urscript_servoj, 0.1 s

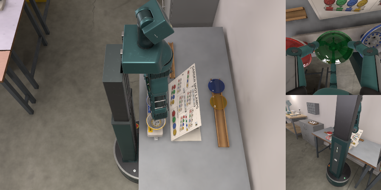R joints -103 -18 127 -29 -82 -133, 77 239 147, -1 -1 -100, -59 -81 1, 88, tips 0 -52 152, 45 26 153, -46 26 153. Torso joints 828. Base. Camera 59 -723 1741, -3 47 -88, 100 2 -3
servoj([-1.8002, -0.3077, 2.2099, -0.5091, -1.4307, -2.3281])
rq_move(103)
set_thumb([0.000, -0.052, 0.152])
set_index([0.045, 0.026, 0.153])
set_middle([-0.046, 0.026, 0.153])
set_torso([0.828])
set_base([0.000, 0.000, 0.0000])

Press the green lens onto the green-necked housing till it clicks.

servoj([-1.8094, -0.3111, 2.2440, -0.5173, -1.4547, -2.3338])
rq_move(102)
set_thumb([0.000, -0.052, 0.153])
set_index([0.046, 0.026, 0.154])
set_middle([-0.047, 0.027, 0.153])
